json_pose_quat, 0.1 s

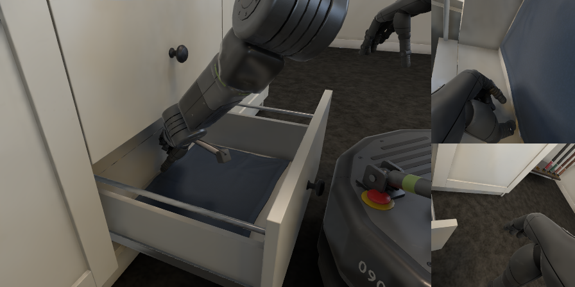R 343 -45 390, 0 0 -100, 100 0 0, 96, tips 15 -12 123, 21 106 124, 4 106 125, -13 107 122, -28 104 102. L 467 448 142, 31 45 -84, -84 55 -1, 18, tips 14 -24 124, 15 -70 125, 7 -43 75, -10 -41 66, -22 -39 60. Camera -183 545 568, 82 -28 -50, -34 -94 -2
{"right": {"position": [0.343, -0.045, 0.390], "rotation": [0.001, 0.708, 0.707, -0.002], "gripper": 0.096, "thumb": [0.015, -0.012, 0.123], "index": [0.021, 0.106, 0.124], "middle": [0.004, 0.106, 0.125], "ring": [-0.013, 0.107, 0.122], "little": [-0.028, 0.104, 0.102]}, "left": {"position": [0.467, 0.448, 0.142], "rotation": [0.252, -0.457, 0.843, 0.128], "gripper": 0.018, "thumb": [0.014, -0.024, 0.124], "index": [0.015, -0.070, 0.125], "middle": [0.007, -0.043, 0.075], "ring": [-0.010, -0.041, 0.066], "little": [-0.022, -0.039, 0.060]}}

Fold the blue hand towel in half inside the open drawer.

{"right": {"position": [0.344, -0.045, 0.389]}, "left": {"position": [0.468, 0.452, 0.134], "rotation": [0.251, -0.458, 0.843, 0.129], "thumb": [0.015, -0.024, 0.125], "index": [0.015, -0.069, 0.125], "little": [-0.021, -0.039, 0.060]}}
